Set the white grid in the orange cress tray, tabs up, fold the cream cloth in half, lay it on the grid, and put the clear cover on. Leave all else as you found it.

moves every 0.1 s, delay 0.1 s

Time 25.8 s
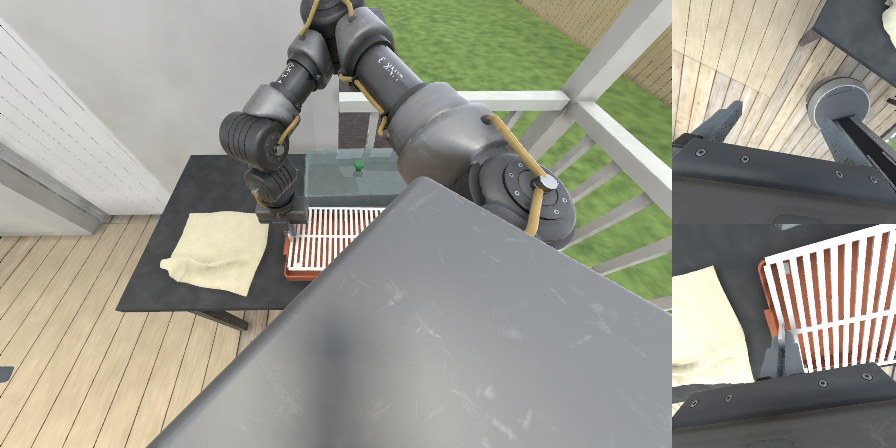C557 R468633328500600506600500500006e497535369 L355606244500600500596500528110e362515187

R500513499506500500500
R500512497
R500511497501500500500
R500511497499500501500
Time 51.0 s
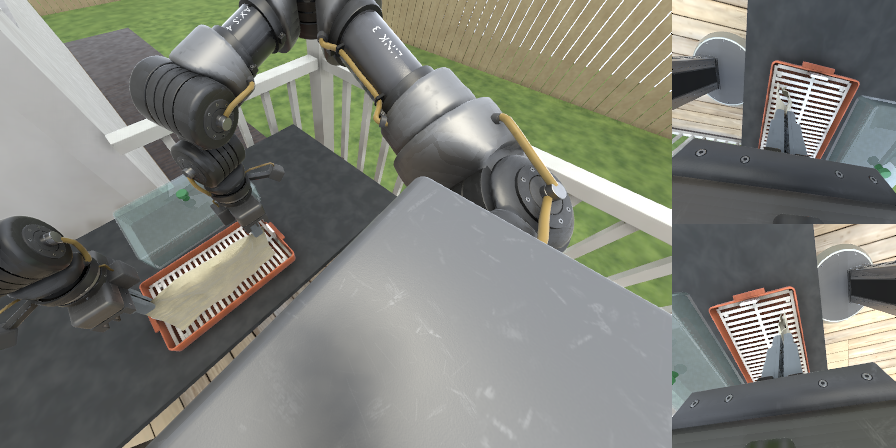C557 R453614316503600498568496427003e487522360 L409614275502600498432503573003e372520234

R490530511495500496500 L490530510495500496500e500522512
R487530514495500496500e494523502 L488530514495500495500
R486529516495500495500 L486529516495500495500
R485528516495500495500 L485528516495500495500
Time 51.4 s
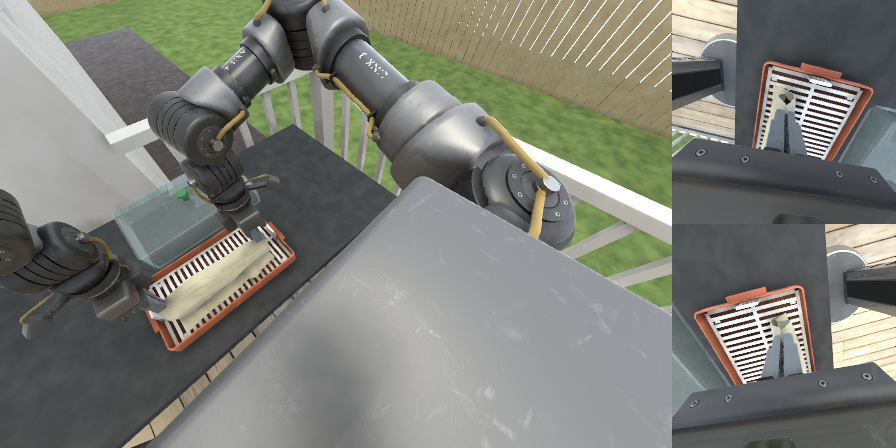C557 R448626320509599491568487428003e485532361 L404626279509599491432513572003e372530239

R484525515495500496500 L485525516496500496500
R484522516496500497500 L484522517496500497500
R485519517497500497500 L484520517497500497500
R485518517497500497500 L484518517497500497500
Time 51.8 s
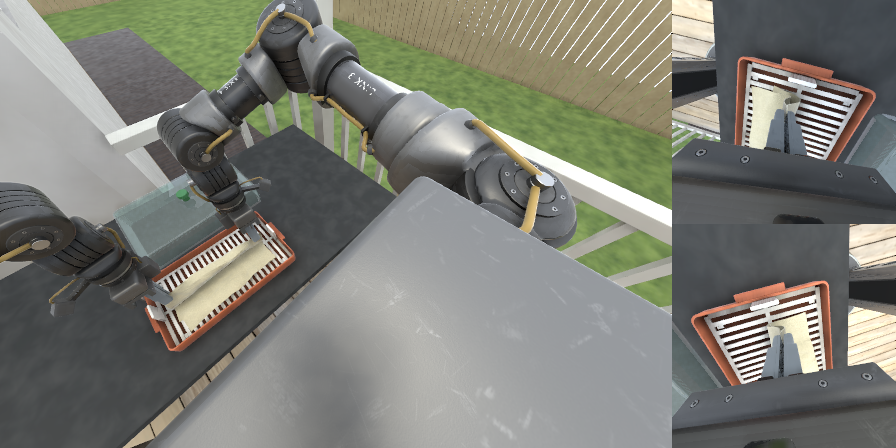C557 R442636327515598484567478429003e481540359 L398636286515598484433521571003e375538246

R484517516497500497500 L485517516497500497500
R484517516497500498500 L485516517497500498500
R486515515498500498500 L486515515498500498500
R488513513498500498500 L488513513498500499500
